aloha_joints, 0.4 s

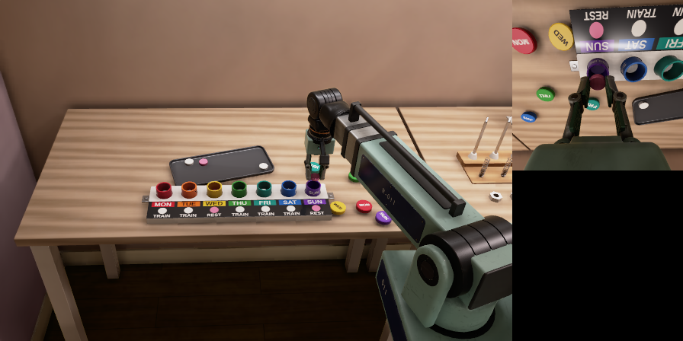R joints 70 89 38 37 0 -89 19, 230 -503 938, 0 0 -100, 100 2 0, 25. Torso joints 684. Base. Camera 467 568 1842, -5 -77 -64, -100 4 3
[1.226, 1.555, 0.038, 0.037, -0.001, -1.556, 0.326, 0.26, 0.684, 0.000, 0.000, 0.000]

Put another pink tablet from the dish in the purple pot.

[1.227, 1.515, 0.038, 0.038, 0.002, -1.515, 0.328, 0.16, 0.684, 0.000, 0.000, 0.000]
